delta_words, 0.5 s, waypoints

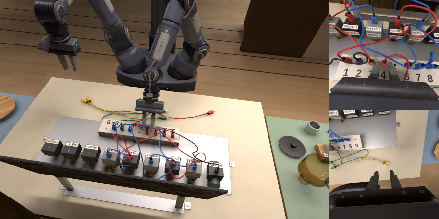R -362 540 689, -1 100 1, -99 -1 15, 31. L -50 729 528, -9 77 -63, -99 0 14, 23. Base. Camera 797, 2 75 66, 100 -3 0

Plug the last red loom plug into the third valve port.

R right 15 down 5 tipaway 1 cw 2 L right 3 up 13 away 6 tipaway 2 open 8 B500500500
